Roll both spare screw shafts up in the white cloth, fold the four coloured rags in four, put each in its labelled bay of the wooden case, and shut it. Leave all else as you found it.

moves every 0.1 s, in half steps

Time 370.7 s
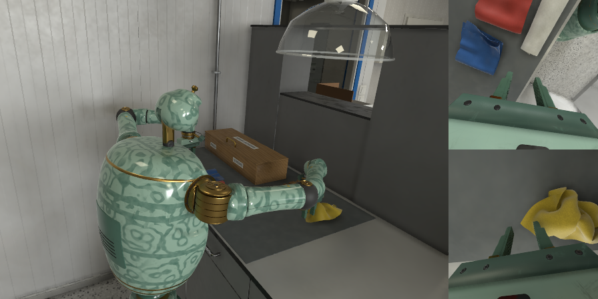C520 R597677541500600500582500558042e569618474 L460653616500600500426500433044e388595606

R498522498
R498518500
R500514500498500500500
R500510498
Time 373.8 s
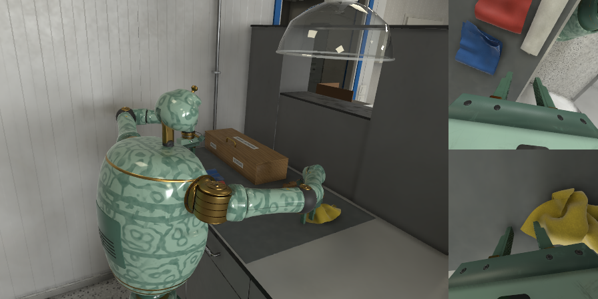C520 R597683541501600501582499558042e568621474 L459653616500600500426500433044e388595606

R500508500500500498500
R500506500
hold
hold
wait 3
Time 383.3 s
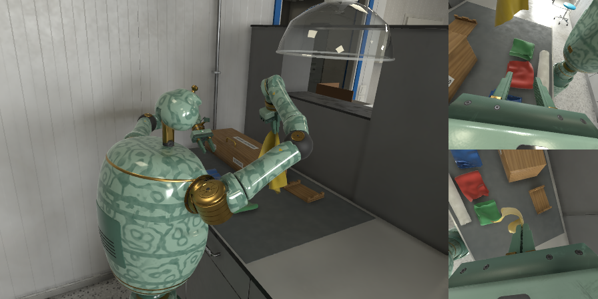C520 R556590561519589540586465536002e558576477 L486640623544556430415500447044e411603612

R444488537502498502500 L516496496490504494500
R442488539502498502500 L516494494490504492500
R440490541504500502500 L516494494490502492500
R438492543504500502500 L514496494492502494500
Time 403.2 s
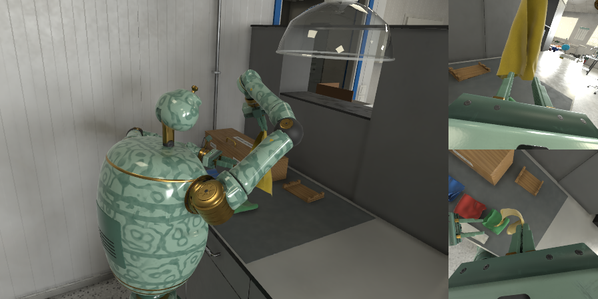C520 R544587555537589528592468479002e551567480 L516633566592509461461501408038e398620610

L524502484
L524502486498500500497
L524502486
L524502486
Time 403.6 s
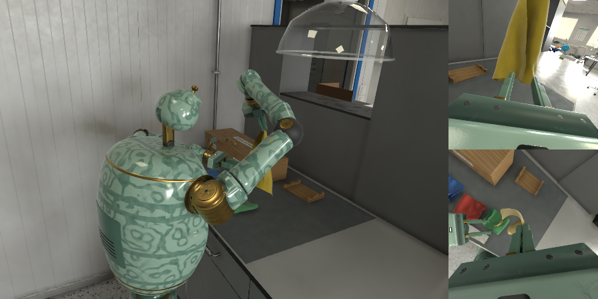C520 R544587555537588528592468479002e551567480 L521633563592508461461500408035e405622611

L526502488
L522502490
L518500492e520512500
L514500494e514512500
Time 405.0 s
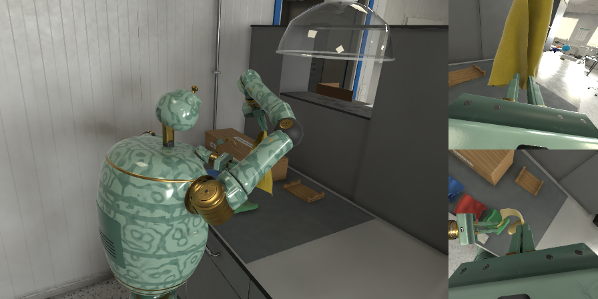C520 R544587555537589528592468479002e551567480 L528634560592508461461500408017e412625611

L498500500500500500483
hold
hold
hold
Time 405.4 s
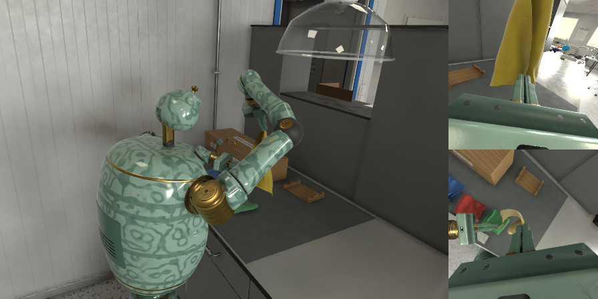C520 R544587555537589528592468479002e551567480 L528634560592508461461500408002e412625611

hold
hold
hold
hold
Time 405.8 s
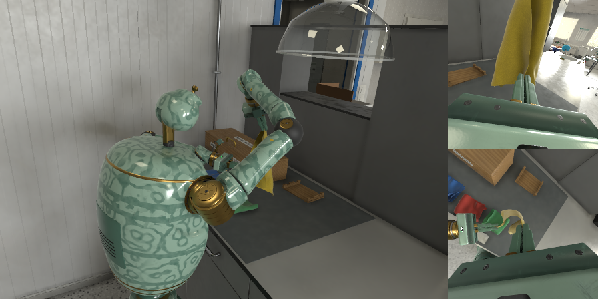C520 R544587555537589528592468479002e551567480 L528634560592508461461500408002e412625611

hold
hold
R500498498502498500500 L500498500502502500500
L502498500502508502500
R502500498502496500500 L504498502502512504500
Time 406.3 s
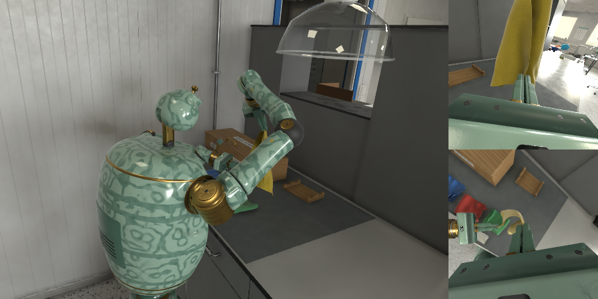C520 R544587555537588529592468479002e551568479 L528634560591509459459500409002e412623611

R502500496504492500500 L502500504504516504500
R502502496504492502500 L502498504504518506500
R502502496504492502500 L502494504504520506500
R502502494504492500500 L500494504504520506500
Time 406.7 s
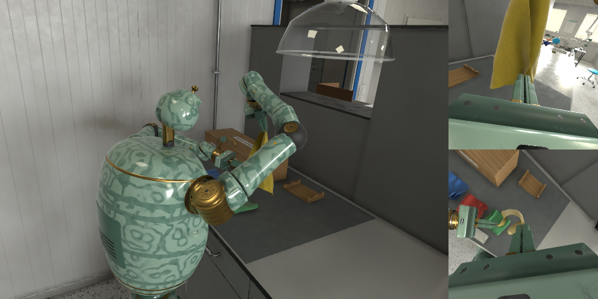C520 R544587555535588533594469484002e554570477 L529634561584513448447501415002e415613612

R502502494506492500500 L498494506504520506500
R502504494506492502500 L498492506506522506500
R504504494504490502500 L496492502506520508500
R504504494504490502500 L496492502508514510500
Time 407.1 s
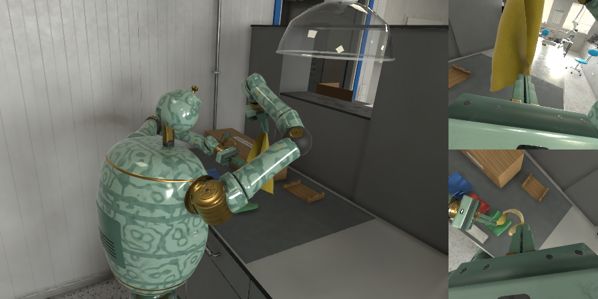C520 R545588554532587538595470488002e558573475 L529632562576518438436501423002e419604612

R504504492506490502500e520524488 L494492504510510512500
R504506490506488504500e522528488 L494492506514506512500
R504508490506486504500 L494490506516502514500
R506508490506486504500 L496486506516500514500
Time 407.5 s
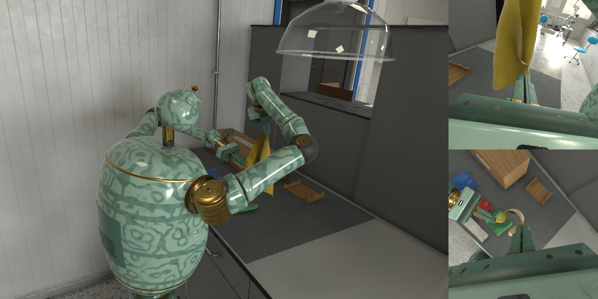C520 R546590552526585545596473496002e562578472 L528631564570532436432502427002e420593610

R506510488506486504500 L494484506516502514500
R506512488504486504500 L494484506516502514500
R508512488504488504500 L494482508516500514500
R506512488506488504500 L494480508518500516500
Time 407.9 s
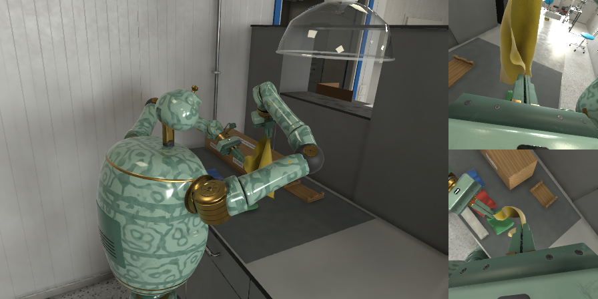C520 R548592550519584551597475505002e566584467 L526627566565546440431503427002e421581606

R506512488506486504500 L492480508518502516500
R508512488506486504500 L494482508516502514500
R508512488506486504500 L494482508516502514500e506466480
R506512488506486504500 L494484506516502514500e506472482
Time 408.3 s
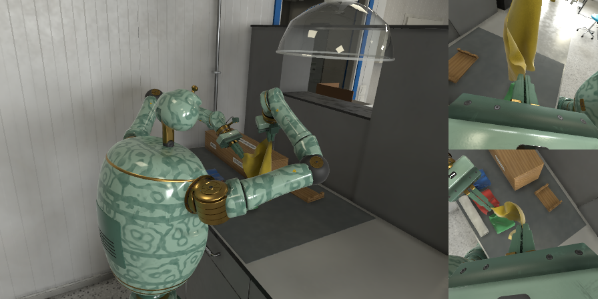C520 R550595547511582556596477514002e570591462 L525624568559560446430505429002e423570601

R506512488504488504500 L494484506516500514500e506474482
R506512490504486506500 L494484506516500514500e508474482
R506512490504486506500 L494486508518500514500e508476482
R506512490504486506500 L496486508518500512500e510478484
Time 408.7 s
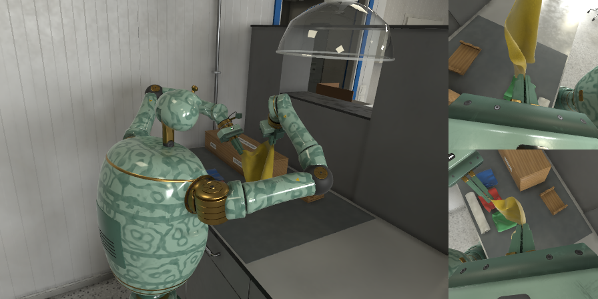C520 R551597545503580559595480522002e572597458 L524621570553571453430506429002e424565597

R506510490504486506500 L496486506516498512500e508480484
R504510490504486506500 L494486506516498514500e510482484
R504512488504486506500 L494488508518500514500e512486486
R506512490504486506500 L496486508518500512500e512486486
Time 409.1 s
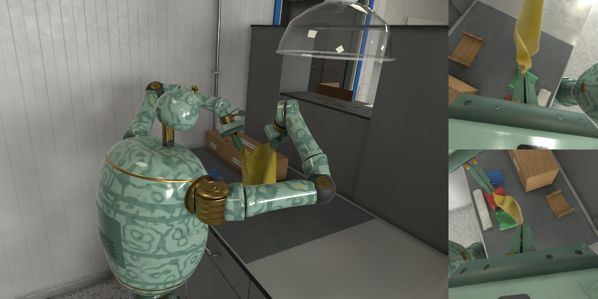C520 R552600543494578562594483531002e574602455 L523618571546581463430508429002e427561594

R506512490504486506500 L496486506518500512500e514486486
R506512490504486506500 L494486506516500514500e516490488
R504510490504486506500 L494488508516500514500e516490488
R506512490504486506500 L496488508516498514500e518492488
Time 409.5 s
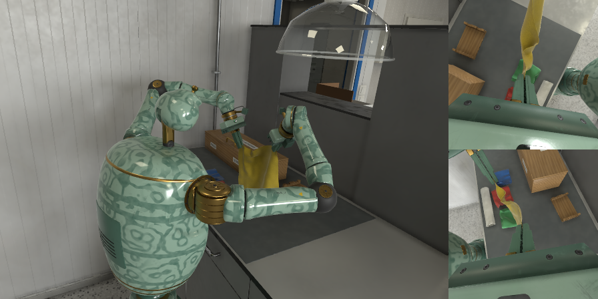C520 R554603541484576563590486540002e574607451 L522615573538589474429510431002e430559591

R506512490504486506500 L496486506518498512500e518492488
R506512490502486504500 L496488506518500512500e518492488
R506510490504486504500 L496486508518500514500e520492486
R504512490504486506500 L494488506516500514500
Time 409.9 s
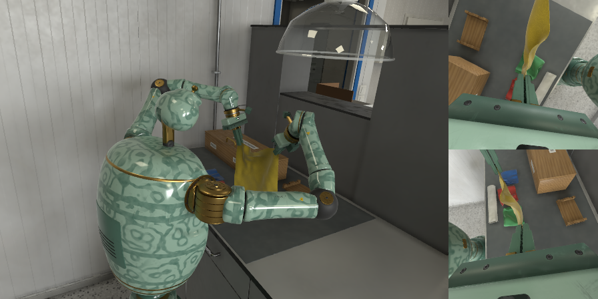C520 R555606539474573563586488550002e575611448 L521612575528595488428513432002e434557588

R506512490504488506500 L496488506516498514500e520488480
R506510490502488506500 L496488506516498512500e518490482
R504508492502490504500 L496490504514500510500e516492486
R502508494502492502500 L498492504510500506500
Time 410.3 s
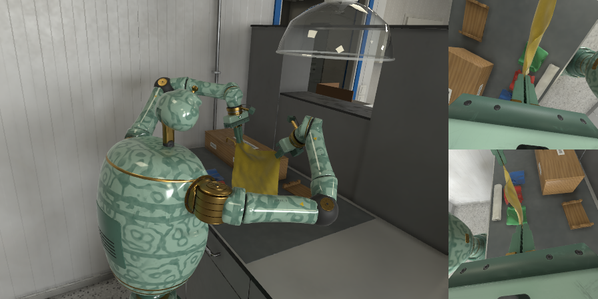C520 R557608537465571562581490557002e575614446 L520610577520598499428514432002e437555585

R500504496502496502500 L498496502506500504500
R500502498500498502500
hold
hold
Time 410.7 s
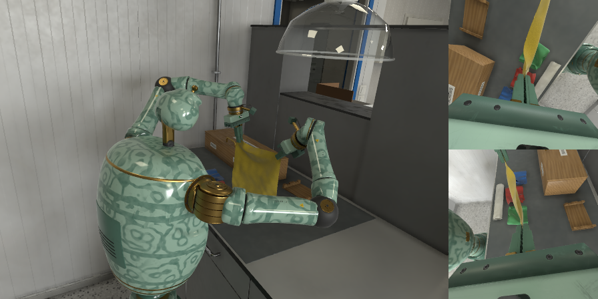C520 R557609537463570561580490559002e575615446 L520610577518598502427514433002e438554583

hold
hold
hold
hold
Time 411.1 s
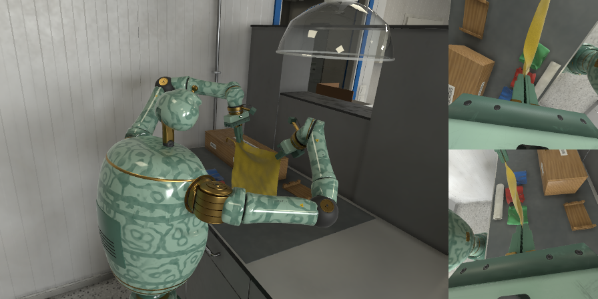C520 R557609537463570561580490559002e575615446 L520610577518598502427514433002e438554583

hold
hold
hold
hold
hold
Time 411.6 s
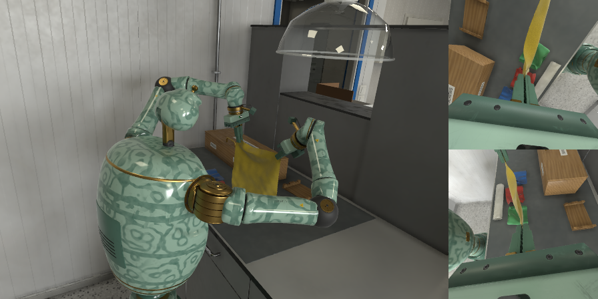C520 R557609537463570561580490559002e574615446 L520610577518598501427514433002e438554583

B500499498
B499495488
L500498498 B498488470
B497481454
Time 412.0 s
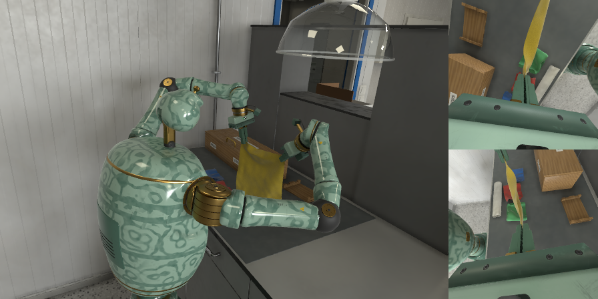C520 R560609531466570563583491555002e574615438 L525610573518598500425514436002e444554582

B497477446
B497476445
B497480453
B498487468
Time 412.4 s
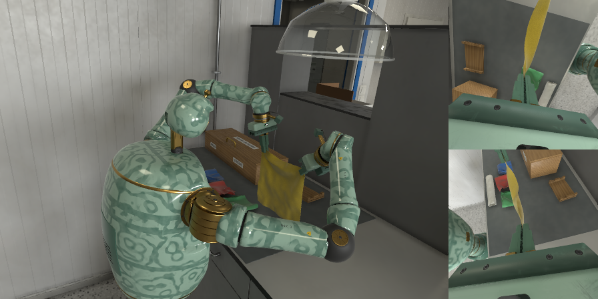C520 R574609500477570568591491541002e572615410 L546610547518598498415514449002e466554572

R494498504
hold
hold
hold
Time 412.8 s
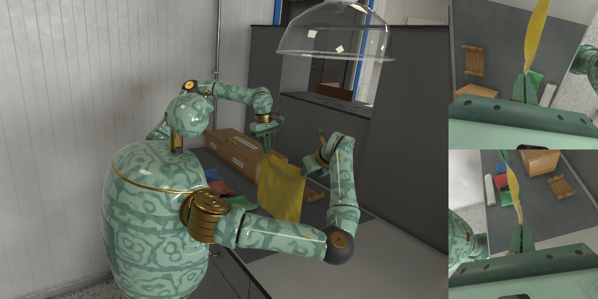C520 R574609499477570568591491540002e571615406 L547610547518598497415514450002e468554570

hold
hold
hold
hold
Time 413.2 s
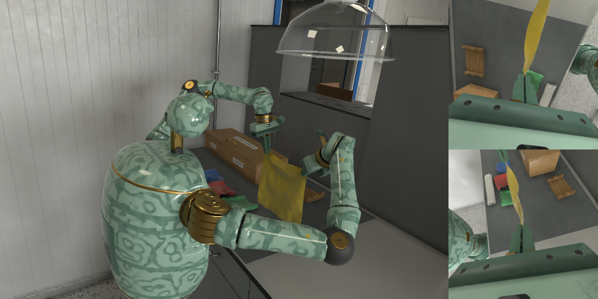C520 R574609499477570568591490540002e571615406 L547610546518598498415514450002e468554570

hold
hold
hold
R502502502 L502502502
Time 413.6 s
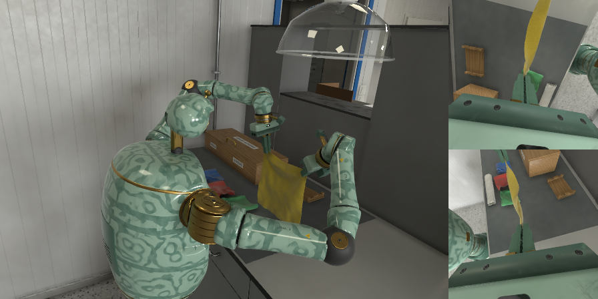C520 R574609499477570568591490540002e571615406 L547610546518598498415514450002e468554570

R508506504502502498500 L508506506502500498500
R512508506502504496500 L512508508502500496500
R516510508502504496500 L514510510502500494500
R518512512502504496500 L516512514504500494500
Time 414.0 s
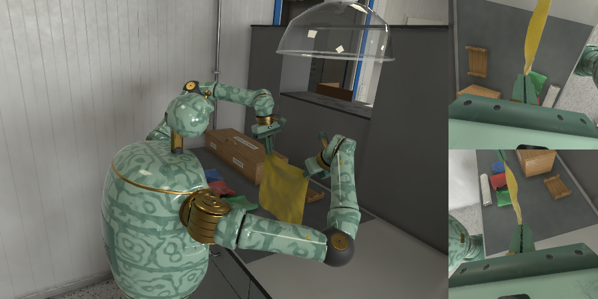C520 R577611500481569569592488538002e571616406 L550612548521598499415518450002e469555571

R520514512502506496500 L518514516504500494500
R520514512502506494500 L520514514504500494500
R520514510502506494500 L520514512504498494500
R520514510504506496500 L520514514504498494500
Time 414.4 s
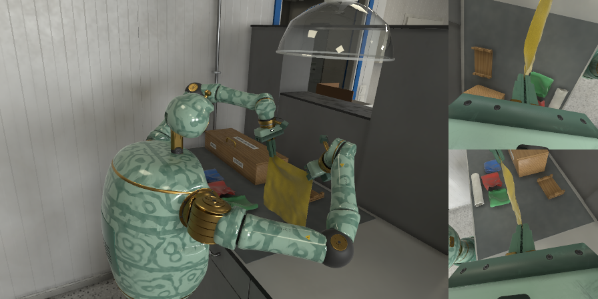C520 R581614503486569571593484534002e571618407 L554615551525597502416522450002e471557571

R520514510504506496500 L518514514504500494500
R518512510502504496500 L516512512504500494500
R514510508502504496500 L514510510504500494500
R510506506 L510506508
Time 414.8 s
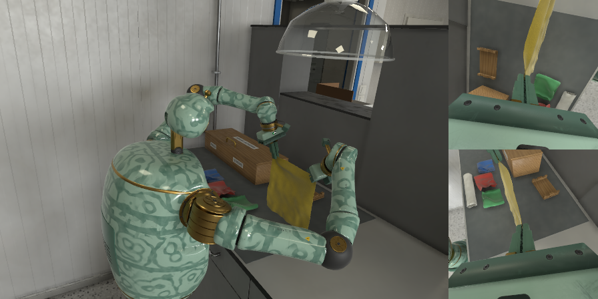C520 R585617505490568573593481530002e571620408 L558618554528596504417527451002e473559572

R506504504500502498500 L506504504
L502502502500500498500
hold
hold
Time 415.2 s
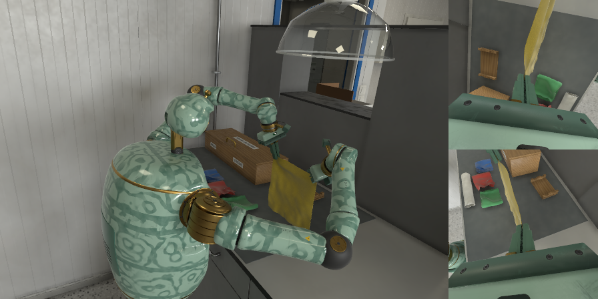C520 R586618505491568573593481530002e571620408 L559618555529596504418527450002e473560573

hold
hold
hold
hold
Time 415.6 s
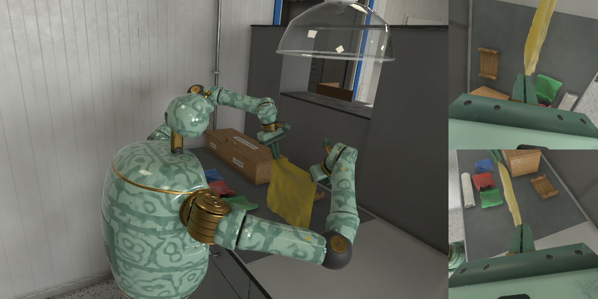C520 R586618505491568573593481530002e571620408 L559618554529596504418527451002e473560573

hold
hold
hold
hold
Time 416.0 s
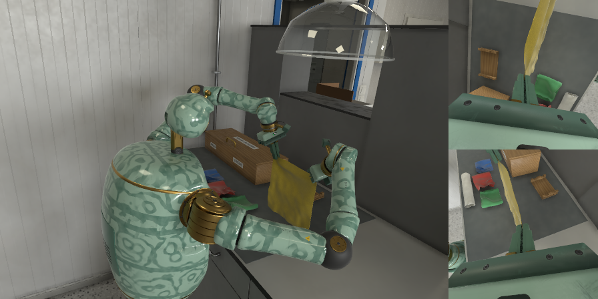C520 R586618505491568573593481530002e571620408 L559618554529596504418527451002e473560573

hold
hold
hold
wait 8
R494506496 L494504496498500500500
